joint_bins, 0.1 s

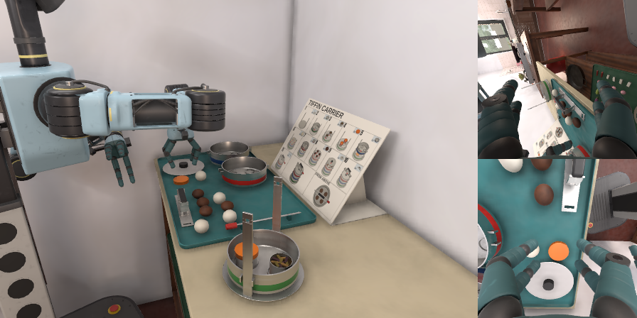R joints 86 27 -93 107 -94 87 97, 406 -44 99, -1 -1 -100, -95 30 1, 55, tips 19 -35 131, 19 36 131, -19 36 131, -19 -35 131. L joints -26 7 -10 140 69 -100 -79, 218 6 107, -20 -88 -42, 27 36 -89, 112, tips 19 66 131, 19 -66 131, -19 -66 131, -19 66 131. Torso joints 642. Base. Camera -61 -971 523, 56 74 -38, 79 -61 -1

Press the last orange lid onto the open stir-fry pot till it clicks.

125 122 126 122 125 126 128 126 128 128 128 128 128 128 128 128 128 128 128 128 128 128 128 128 128 128 128 255 128 128 128 128 128 128 128 128 128 128 128 128 128 128 128 128
